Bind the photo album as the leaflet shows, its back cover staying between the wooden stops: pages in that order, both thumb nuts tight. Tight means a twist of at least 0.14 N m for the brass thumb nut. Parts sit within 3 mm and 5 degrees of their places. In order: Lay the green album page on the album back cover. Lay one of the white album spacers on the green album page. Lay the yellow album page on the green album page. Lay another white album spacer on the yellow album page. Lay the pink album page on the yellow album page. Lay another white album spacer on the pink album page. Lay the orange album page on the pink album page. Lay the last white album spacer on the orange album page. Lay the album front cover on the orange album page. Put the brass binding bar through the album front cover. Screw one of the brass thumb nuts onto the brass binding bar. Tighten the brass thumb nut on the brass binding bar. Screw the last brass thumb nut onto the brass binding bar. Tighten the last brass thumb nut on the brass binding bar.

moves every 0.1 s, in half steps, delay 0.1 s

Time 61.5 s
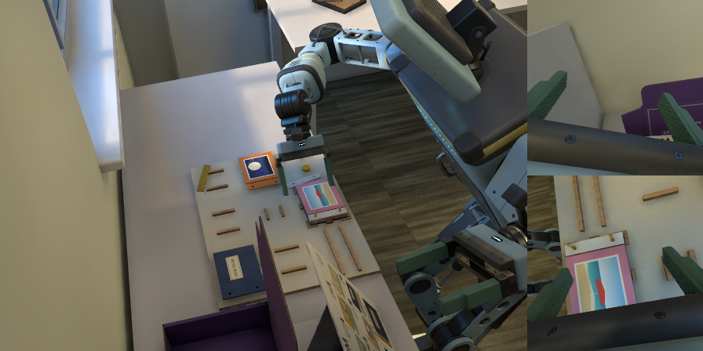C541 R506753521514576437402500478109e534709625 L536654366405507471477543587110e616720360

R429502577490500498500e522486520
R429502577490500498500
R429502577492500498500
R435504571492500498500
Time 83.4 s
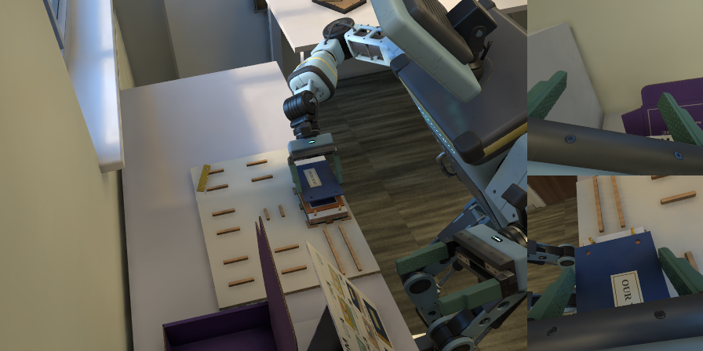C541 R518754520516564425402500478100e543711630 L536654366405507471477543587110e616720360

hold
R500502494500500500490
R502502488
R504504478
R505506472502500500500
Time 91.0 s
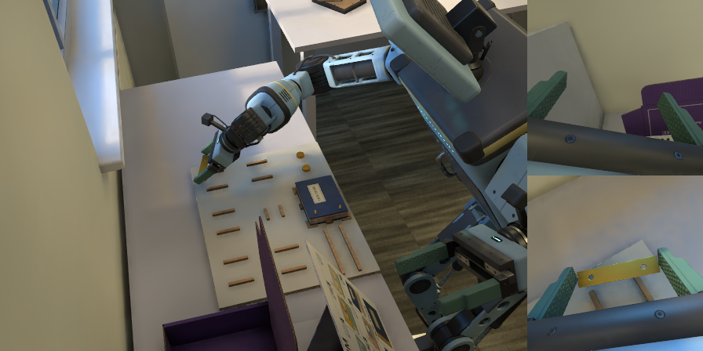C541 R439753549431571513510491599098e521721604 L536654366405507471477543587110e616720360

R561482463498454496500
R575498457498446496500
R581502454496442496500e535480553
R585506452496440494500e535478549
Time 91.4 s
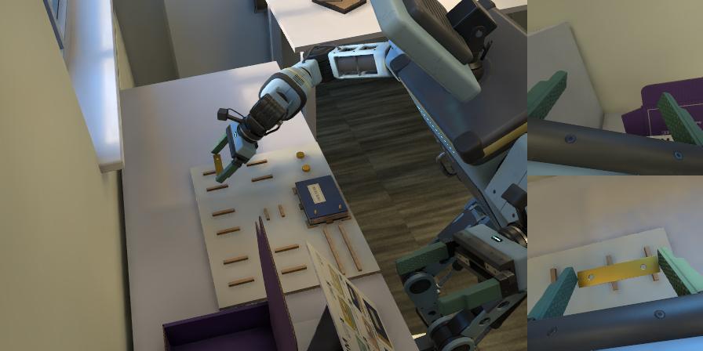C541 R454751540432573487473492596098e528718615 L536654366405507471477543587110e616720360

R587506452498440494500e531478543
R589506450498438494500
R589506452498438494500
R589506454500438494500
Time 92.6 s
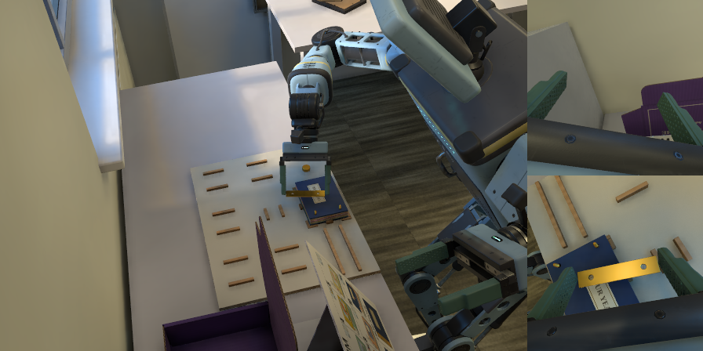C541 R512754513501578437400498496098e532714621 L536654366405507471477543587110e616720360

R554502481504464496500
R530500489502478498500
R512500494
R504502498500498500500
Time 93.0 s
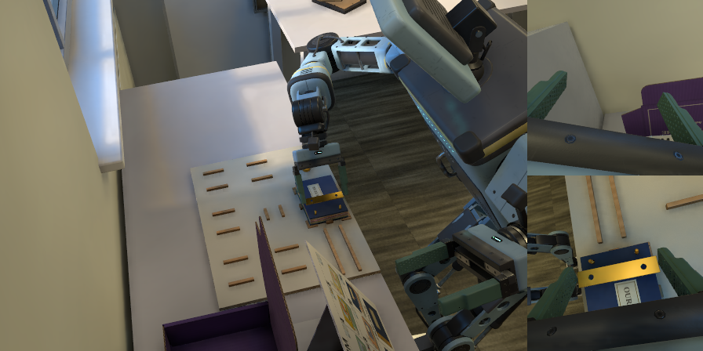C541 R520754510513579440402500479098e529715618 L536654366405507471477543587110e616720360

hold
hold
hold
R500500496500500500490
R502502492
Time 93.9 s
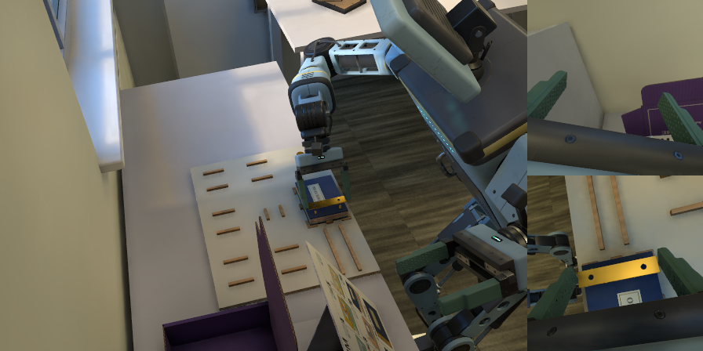C541 R521756505512580442402499479098e526717613 L536654366405507471477543587110e616720360

R502510492
R502508496
R500508498
hold
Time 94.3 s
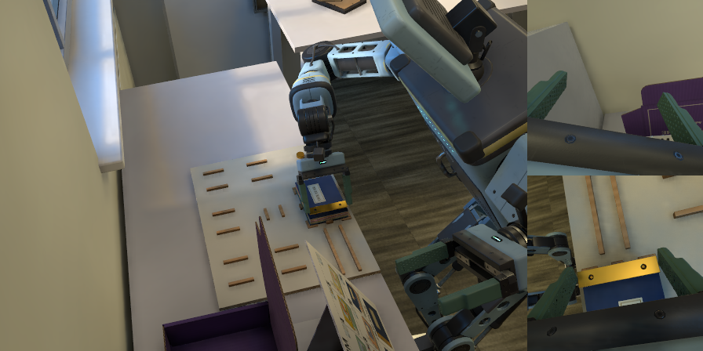C541 R521758504512580442402499479098e526719612 L536654366405507471477543587110e616720360

hold
hold
R500502500
R500504500
R500508500
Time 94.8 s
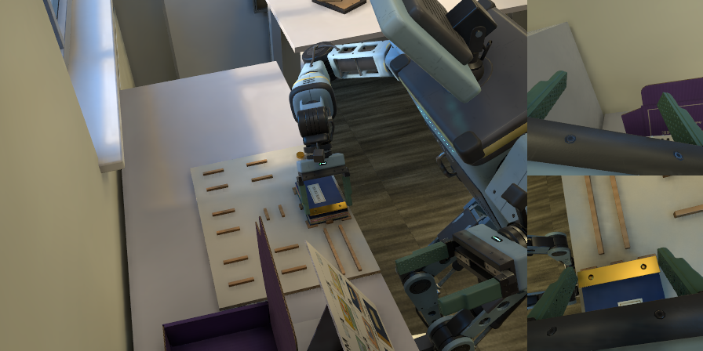C541 R521758504512580442402499479098e526719612 L536654366405507471477543587110e616720360

R500508500
R500506500
R500504500500500502510
R500502500500500500504
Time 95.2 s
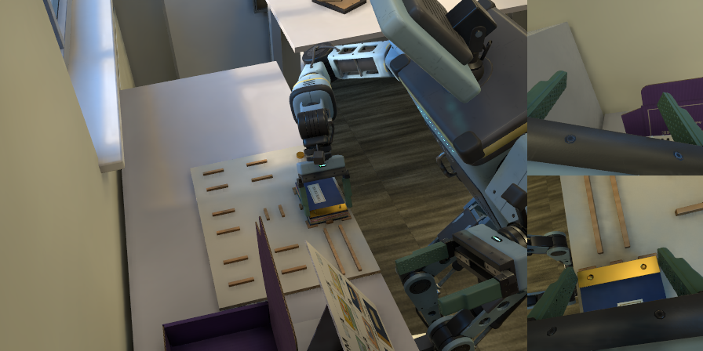C541 R521760504511580442402499479107e526720612 L536654366405507471477543587110e616720360

R500500500500500500500
R500492500
R500482502502498500473
R498472514506494500500
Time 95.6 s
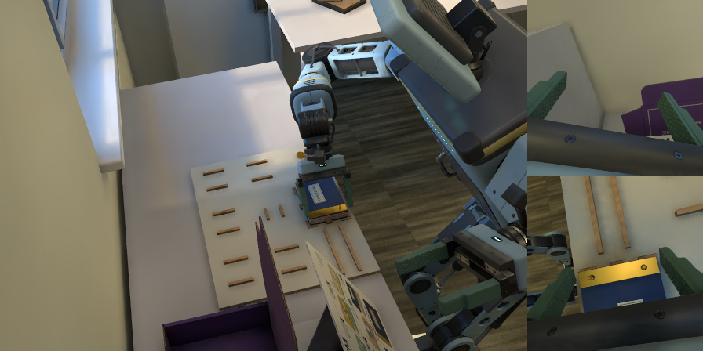C541 R521758504512581442402499479088e526719612 L536654366405507471477543587110e616720360

R495470530510486502460
R491478556518474506467e496458512
R487490576526462508479
R482500592530456513500
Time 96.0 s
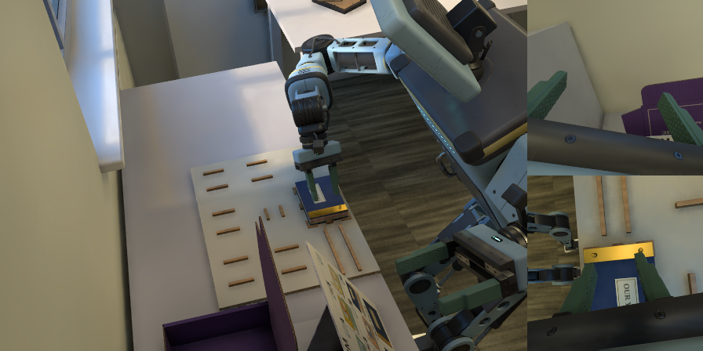C541 R519753515517588455408498462040e525711615 L536654366405507471477543587110e616720360

R482508598532452515500
R478510600532452519500
R476508600532452521500
R476508596528452523500
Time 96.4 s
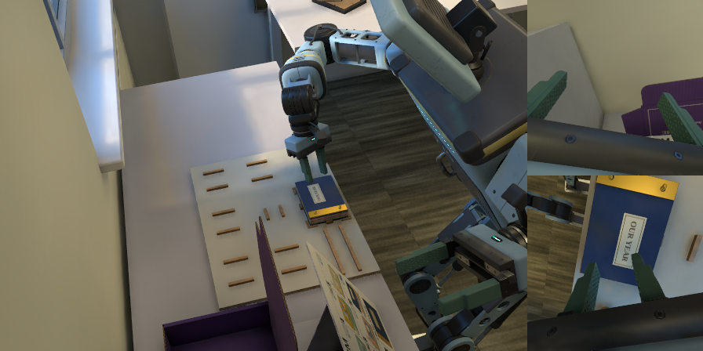C541 R515755536515597482427499432040e528706619 L536654366405507471477543587110e616720360

R476506592526454524500
R481506576520464522500
R485504554514474516500
R489502532508484510500
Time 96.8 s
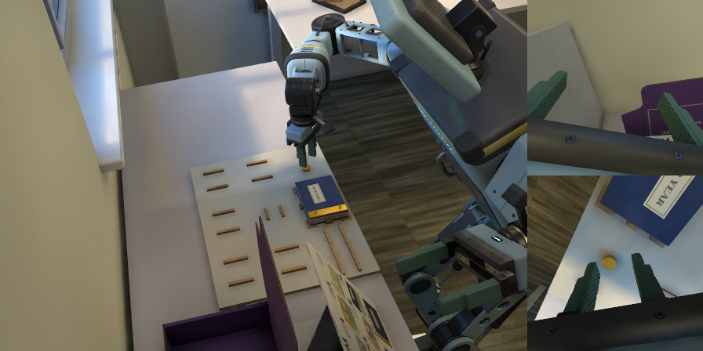C541 R511756552502600499448500415040e534703625 L536654366405507471477543587110e616720360

R496502514
R498502504502498502500
R500500500
R500498500500500500500
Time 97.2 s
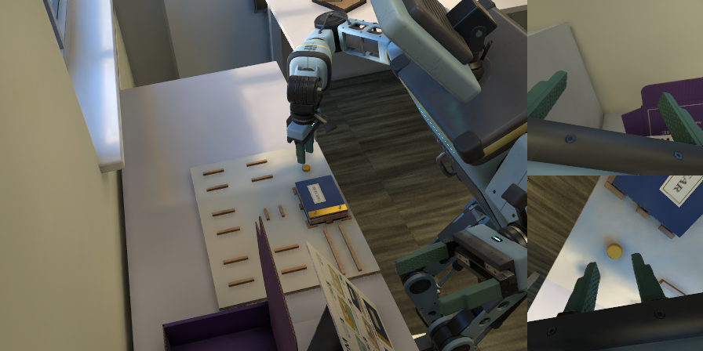C541 R510756554500600500451500413040e535703626 L536654366405507471477543587110e616720360

R500500500
hold
R500506500
R500514500
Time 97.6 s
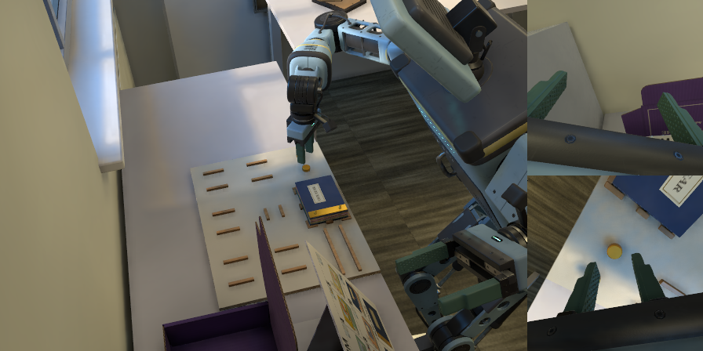C541 R510757554500600500451500413040e535703626 L536654366405507471477543587110e616720360

R500524500
R500532500e502506502
R502534502e502504500
R500532502
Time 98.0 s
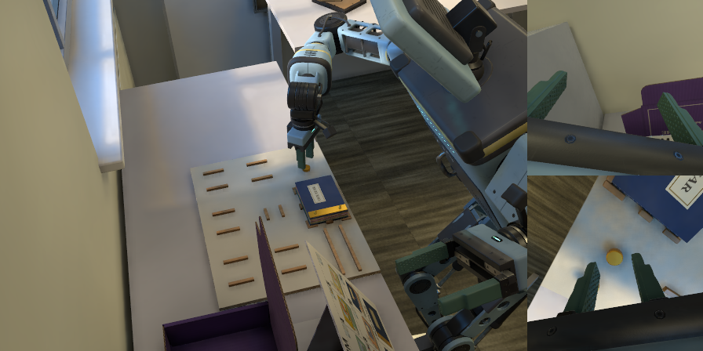C541 R510763554500600500451500413040e535704626 L536654366405507471477543587110e616720360

R500526500
R500520500
R500514500
R500508500500500500460
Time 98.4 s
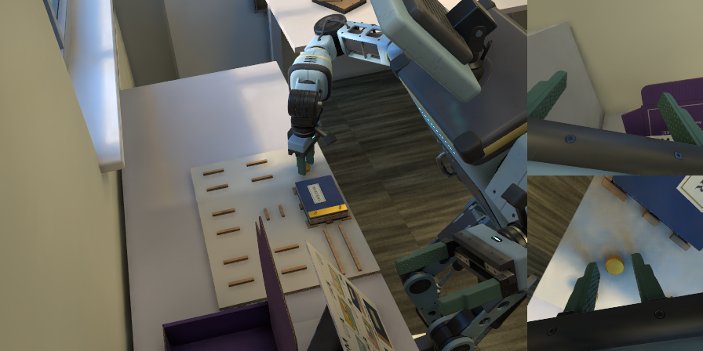C541 R510767554500600500451500413040e535706626 L536654366405507471477543587110e616720360

hold
hold
hold
hold
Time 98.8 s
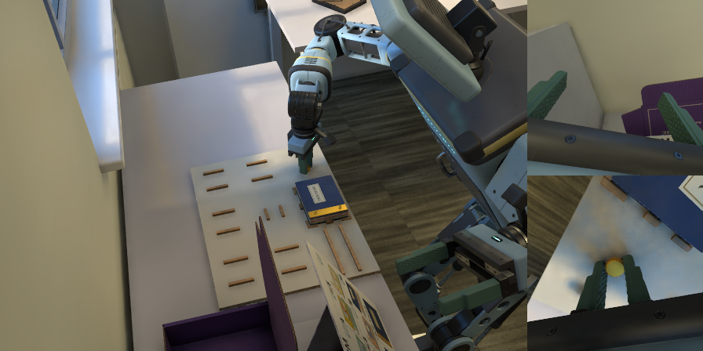C541 R510768554500600500451500413021e535706626 L536654366405507471477543587110e616720360

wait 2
R500496500
R500490500
R500474500
R500458498500498500500
R498446492500490500500
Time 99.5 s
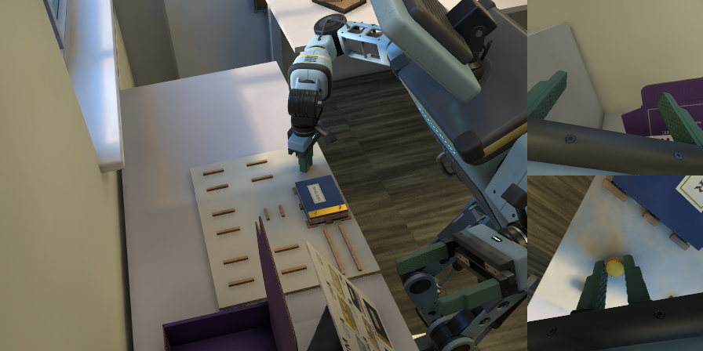C541 R510764554500600500451500413021e535704626 L536654366405507471477543587110e616720361

R498448482500480500500
R499462464500464500500
R503480448500446498500
R507492438500434498500e451506451
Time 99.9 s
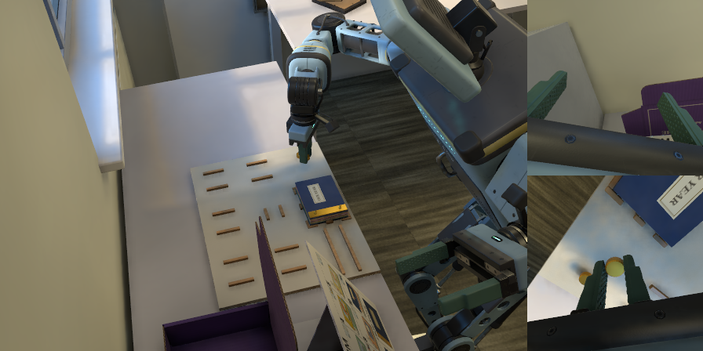C541 R510755548500600500470500405021e529704621 L536654366405507471477543587110e616720360

R513498434500430500500e453508449
R519502432500428500500e455512445
R523502432500428500500e457510441
R525502434498426500500e461508441
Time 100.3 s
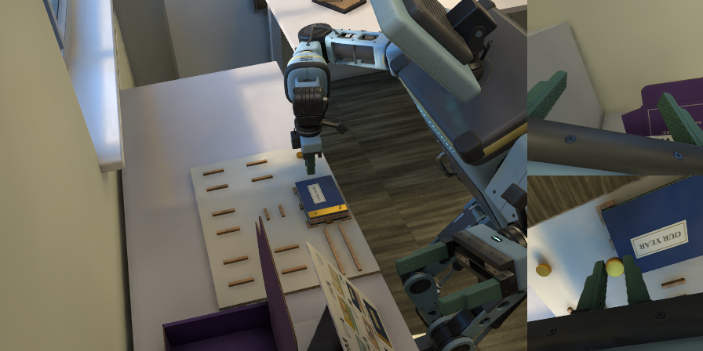C541 R513754534500600500522500402021e519706609 L536654366405507471477543587110e616720360

R529502437498426500500e465508441
R533502439500426500500e467510437
R533500441500428500500e469504435
R533502443500428498500
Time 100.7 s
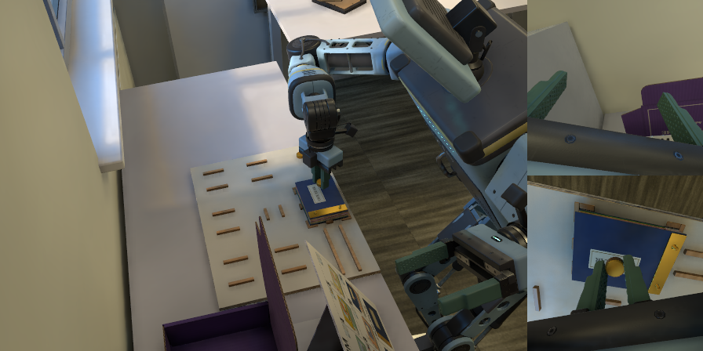C541 R520755521500600500570500429021e512707595 L536654366405507471477543587110e616720360

R531502443500428498500
R529500443500428500500
R525502444500434500500
R519502454500446500500
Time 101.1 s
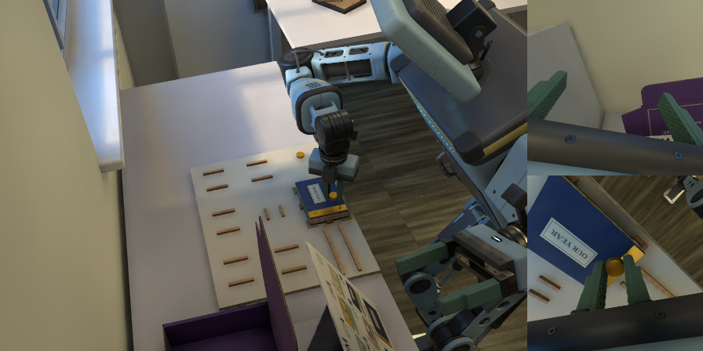C541 R526755509500600500597500474021e507708581 L536654366405507471477543587110e616720360

R513500468498462500500
R506500482498480500500
R502500492500492500500
hold
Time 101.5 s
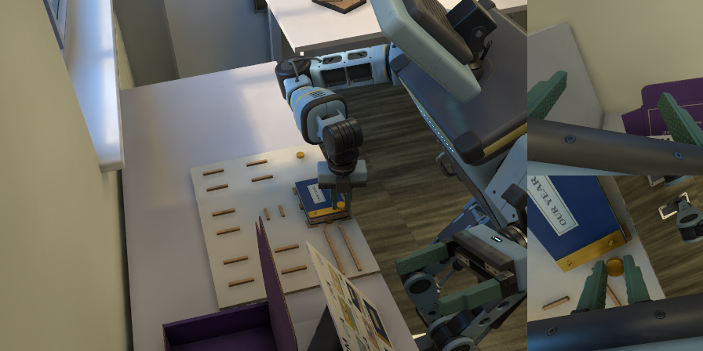C541 R528755503500600500600500498021e506708576 L536654366405507471477543587110e616720360

hold
R500500500500500500500
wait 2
R500502504
R500502510
R500504516
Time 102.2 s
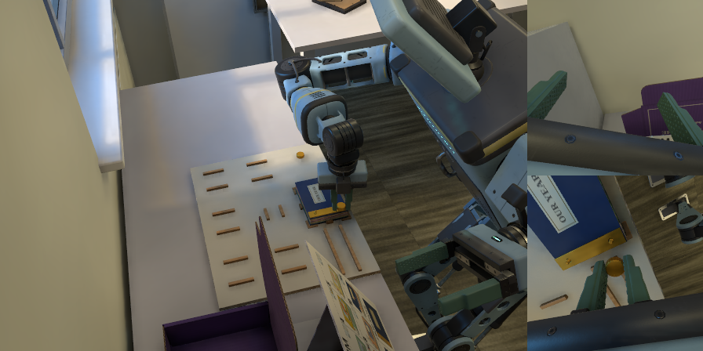C541 R528756503500600500600500499021e506708577 L536654366405507471477543587110e616720360

R500506522
R500510522
R500510518
R502510510
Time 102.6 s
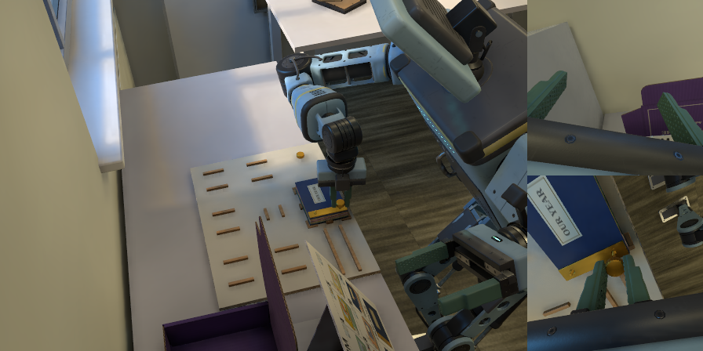C541 R528757507500600500600500499021e507709581 L536654366405507471477543587110e616720360

R500510504
hold
R500504500
R500502500
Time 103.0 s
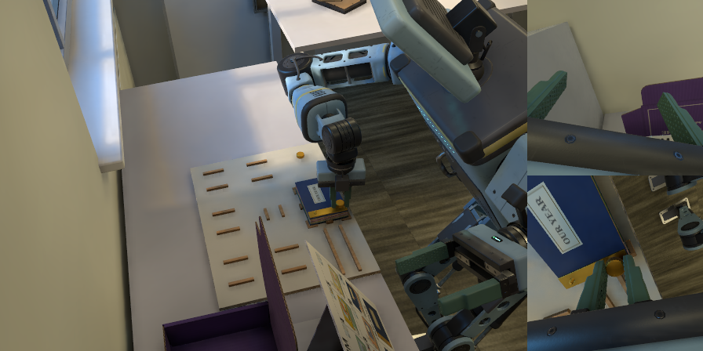C541 R528759508500600500600500499021e507709582 L536654366405507471477543587110e616720360

hold
hold
R500502500500522500500
R500504500500550500500
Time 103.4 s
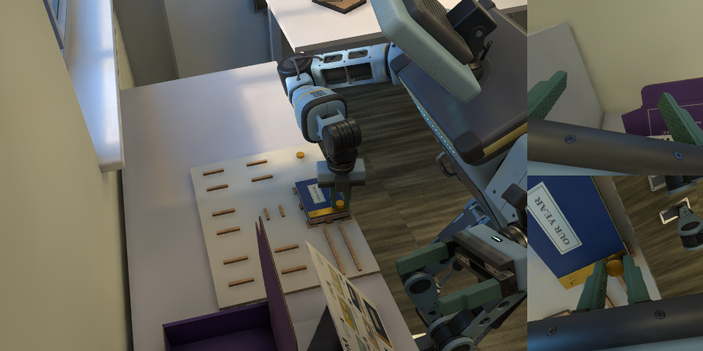C541 R528759508500600500600500493021e508710582 L536654366405507471477543587110e616720360

R500504500500580500500
R500502500500604502500
R500502500500614502500
R500502500500616502500e504514500
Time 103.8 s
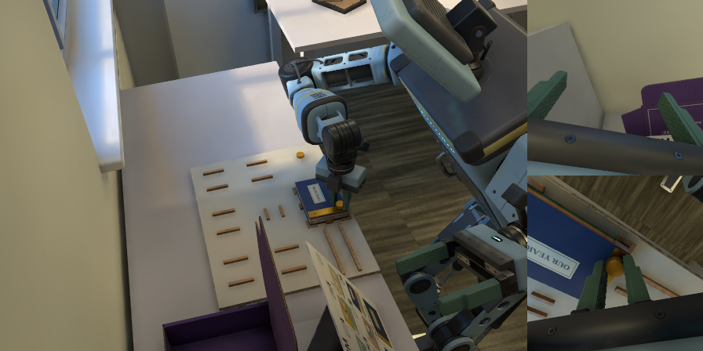C541 R528759508500600500571500430021e509714582 L536654366405507471477543587110e616720360

R500502500500616500500
R500502500500618500500
R500502500500618502500
R500502500500618502500
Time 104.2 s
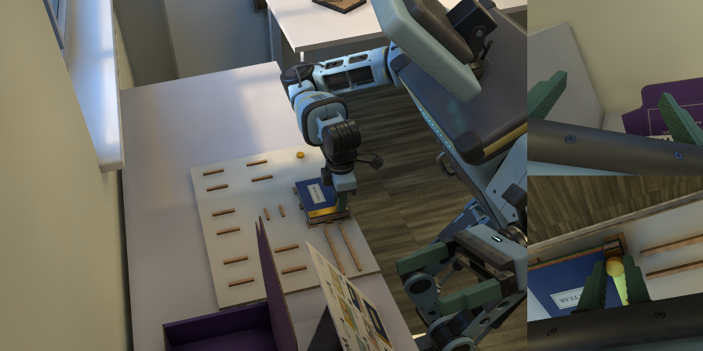C541 R528759508500600500493500400021e510717582 L536654366405507471477543587110e616720361

R500502500500618500500
R500502500500616500500
R500502500500616502500
R500502500500618502500
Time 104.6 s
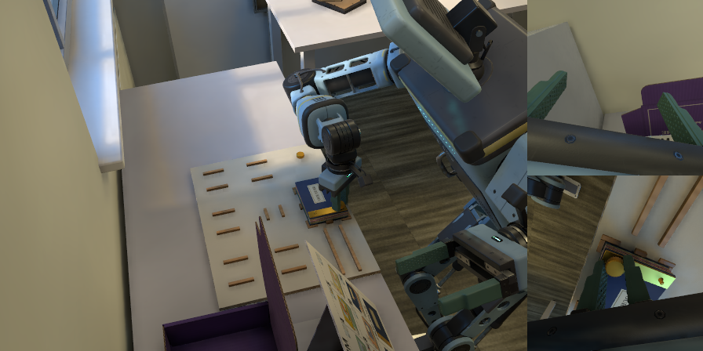C541 R528760508500600500419500441021e512722581 L536654366405507471477543587110e616720361

R500502500500618502500
R502502500500618502500
R502502500500616502500
R502500500500616500500e510522496
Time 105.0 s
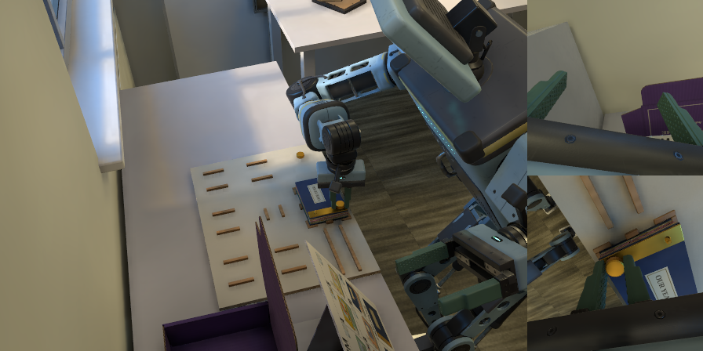C541 R528760508500600500403500523021e514728580 L536654366405507471477543587110e616720361

R502500500500618500500
R500502500500618502500
R500500500500618502500
R500500500500616500500e512524492
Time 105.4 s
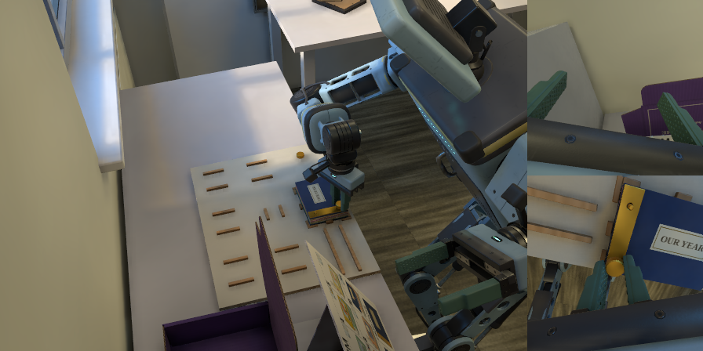C541 R528760508500600500455500589021e517734579 L536654366405507471477543587110e616720360

R500500500500616500500e504510496
R500500500500618500500
R500500500502618502500
R500500500502614502500e496492502
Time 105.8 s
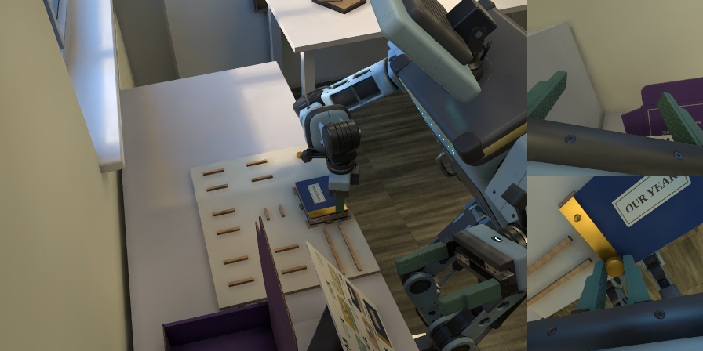C541 R528760508500600500539500592021e518736578 L536654366405507471477543587110e616720360

R500500500500592500500e490480508
R500500500500562500510e484470510
R500500500500512500508e478454512
R500500500500464500500e472436515
